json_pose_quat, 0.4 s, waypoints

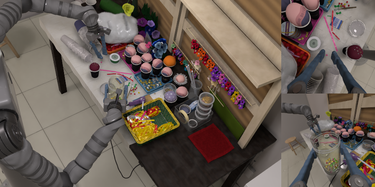R 547 38 946, 37 87 -31, 92 -39 0, 77. L 590 386 825, 17 -31 -93, -86 -52 2, 24. Camera 182 -908 2234, 28 54 -79, 92 -38 7
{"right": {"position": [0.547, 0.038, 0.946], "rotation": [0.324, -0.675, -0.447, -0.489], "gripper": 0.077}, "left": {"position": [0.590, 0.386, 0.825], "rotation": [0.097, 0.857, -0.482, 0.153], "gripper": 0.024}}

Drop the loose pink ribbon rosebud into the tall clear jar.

{"right": {"rotation": [0.323, -0.676, -0.447, -0.489], "gripper": 0.068}, "left": {"position": [0.585, 0.398, 0.809], "rotation": [0.105, 0.823, -0.535, 0.159]}}
